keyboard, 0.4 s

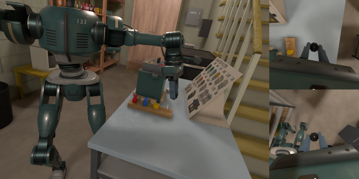R -560 118 477, 0 100 0, -85 0 -52, 27. L 192 245 577, 21 97 -12, -49 0 -87, 27. Base. Camera 433, 5 39 92, 99 -13 0

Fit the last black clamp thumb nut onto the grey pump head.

R> x9 L> x9 B -78 42 0.0
